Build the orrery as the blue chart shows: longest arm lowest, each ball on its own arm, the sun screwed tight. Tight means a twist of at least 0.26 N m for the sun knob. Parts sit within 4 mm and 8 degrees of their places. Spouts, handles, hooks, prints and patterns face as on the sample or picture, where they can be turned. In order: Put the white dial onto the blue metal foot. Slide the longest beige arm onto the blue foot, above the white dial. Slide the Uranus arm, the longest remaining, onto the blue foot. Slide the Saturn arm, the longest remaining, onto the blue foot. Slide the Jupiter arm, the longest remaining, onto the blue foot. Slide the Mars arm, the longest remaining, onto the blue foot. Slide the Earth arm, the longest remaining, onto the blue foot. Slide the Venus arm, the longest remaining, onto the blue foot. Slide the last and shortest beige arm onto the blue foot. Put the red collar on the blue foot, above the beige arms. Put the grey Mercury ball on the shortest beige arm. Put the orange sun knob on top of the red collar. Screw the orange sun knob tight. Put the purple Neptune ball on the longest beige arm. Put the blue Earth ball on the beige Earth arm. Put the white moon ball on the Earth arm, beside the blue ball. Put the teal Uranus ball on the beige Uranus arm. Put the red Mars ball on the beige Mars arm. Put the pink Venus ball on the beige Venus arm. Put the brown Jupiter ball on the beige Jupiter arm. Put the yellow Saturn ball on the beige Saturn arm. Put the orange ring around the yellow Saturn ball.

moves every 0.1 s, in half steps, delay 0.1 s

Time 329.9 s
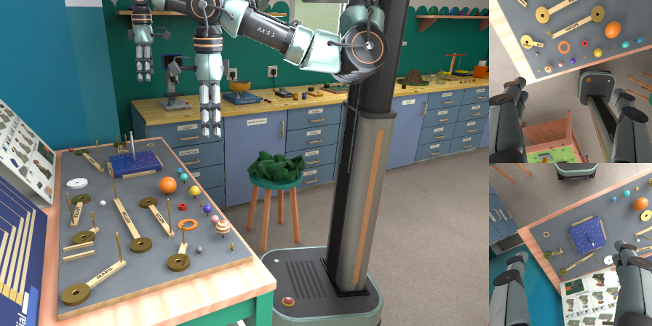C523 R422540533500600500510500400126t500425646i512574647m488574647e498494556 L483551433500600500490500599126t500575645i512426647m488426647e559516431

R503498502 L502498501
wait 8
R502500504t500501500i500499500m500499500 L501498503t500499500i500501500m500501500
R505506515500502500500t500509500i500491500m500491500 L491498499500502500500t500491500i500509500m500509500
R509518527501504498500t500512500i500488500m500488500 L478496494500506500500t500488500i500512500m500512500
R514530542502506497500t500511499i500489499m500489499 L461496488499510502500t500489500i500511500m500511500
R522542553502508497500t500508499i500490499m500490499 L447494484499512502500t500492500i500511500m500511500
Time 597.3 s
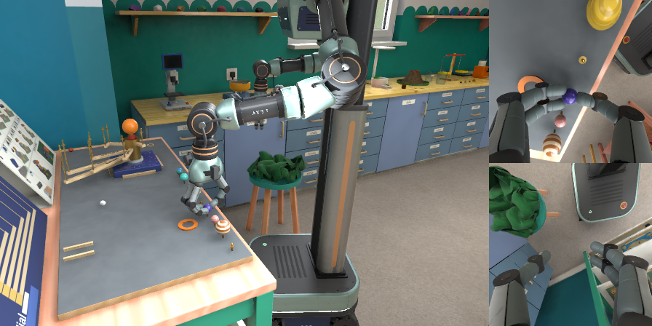C523 R518606617500600504490503401059t500461646i512538646m488538646e596532621 L479609435500600500575500566013t500516629i512486630m488486631e555530441

L499474502
L496472502500502500500
L486468501500504500500
L473464502500506500500
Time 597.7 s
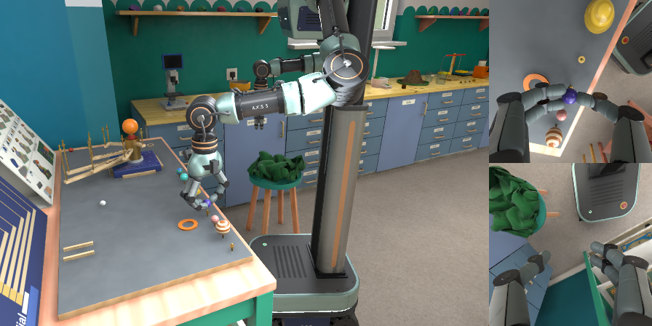C523 R518606617500600504490503401059t500461646i512538646m488538646e596532621 L478605435500600500576500565013t500516629i512486630m488486631e555527438

L468470502500506500500
L472478504500506500500
L467480504500506500500
L456476503500510500500
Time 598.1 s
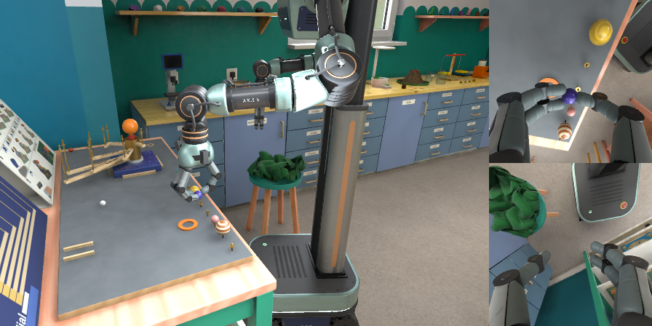C523 R518606617500600504490503401059t500461646i512538646m488538646e596532621 L472600435500600500578500563013t500516629i512486630m488486631e551528439

L435466503500514500500
L420458505500516500500
L417456506500516500500
L429462506498514499500
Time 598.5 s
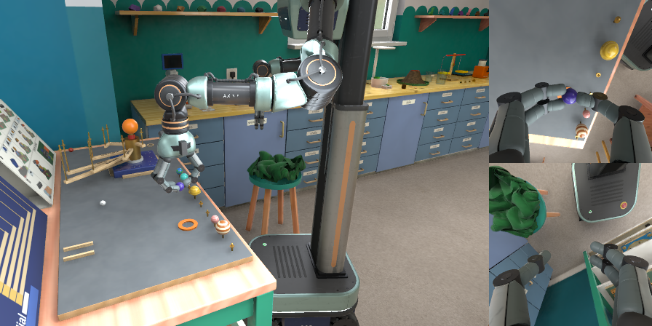C523 R518606617500600504490504401059t500461646i512538646m488538646e596532621 L460593435500600501583500555013t500516629i512486630m488486631e539532444

L447472503497512501500
L468480502499508502500
L487490502
hold
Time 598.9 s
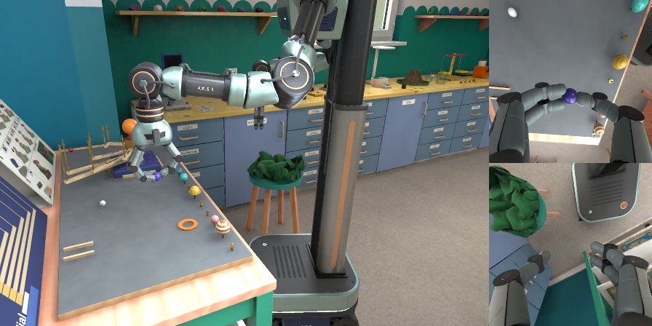C523 R518606617500600503490503401059t500461646i512538646m488538646e596532621 L448588436500600500588500548013t500516629i512486630m488486631e527533449

hold
hold
B501502495
B505508482
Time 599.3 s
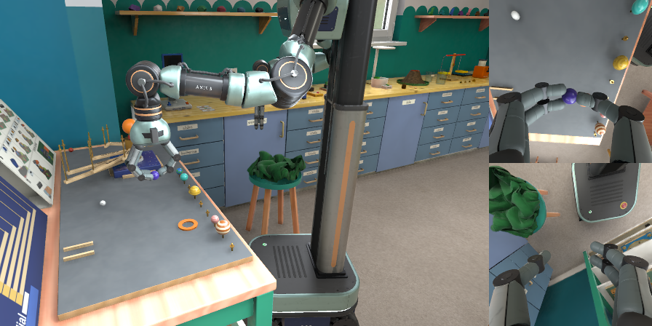C523 R518606617500600503490503401059t500461646i512538646m488538646e596532620 L447587436500600500588500548013t500516629i512486630m488486631e525533449

B510515464
B515522447
B518526438
B519527437
